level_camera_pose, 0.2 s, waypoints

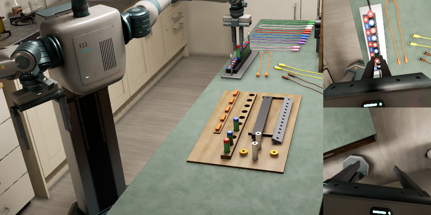R -429 692 1204, 0 100 0, -79 0 -62, 128. L 285 849 2162, 0 100 0, 91 0 -42, 20. Base. Camera 960, -5 47 88, 99 11 0
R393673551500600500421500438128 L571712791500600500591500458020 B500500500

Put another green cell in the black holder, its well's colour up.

L571714791500600500591500458000
